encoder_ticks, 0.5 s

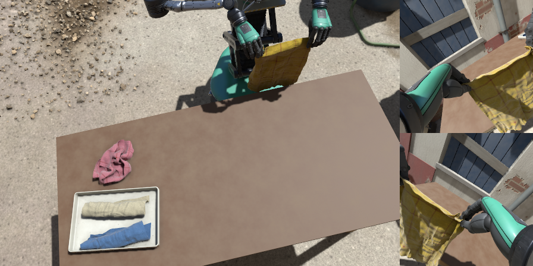R joints 92 72 -71 140 49 -60 70, 473 -116 1079, 38 26 -89, 89 17 43, 0, tips 17 40 125, 25 52 126, 9 50 127, -13 47 122, -27 49 109. L joints 74 61 -54 142 40 -76 72, 467 101 1073, 39 -22 -89, -90 8 -42, 0, tips 16 -46 125, 23 -54 127, 4 -49 126, -13 -47 122, -28 -48 110. Torso joints 228. Base. Camera 1280 -412 2154, -42 0 -91, 16 98 -7
3099,2863,1242,3645,2602,1364,2841,0,17,40,125,25,52,126,9,50,127,-13,47,122,-27,49,109,2894,2745,1437,3665,2507,1180,2867,0,16,-46,125,23,-54,127,4,-49,126,-13,-47,122,-28,-48,110,228,0,0,2048

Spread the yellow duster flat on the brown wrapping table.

3029,2828,1214,3592,2420,1429,2900,0,18,72,110,19,36,118,5,39,121,-13,47,122,-28,49,109,2832,2734,1400,3615,2343,1268,2886,0,16,-59,120,20,-40,122,5,-45,124,-13,-47,122,-28,-48,110,228,0,0,2048
